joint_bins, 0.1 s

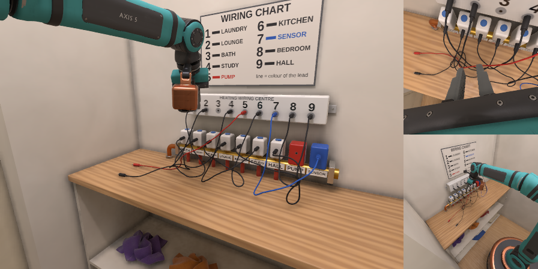R joints 14 1 93 15 64 140, 740 -120 280, 42 13 -90, 36 -93 3, 22. Camera 80 -456 366, 88 41 -25, 42 -91 -2

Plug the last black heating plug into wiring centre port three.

122 125 134 130 128 117 50
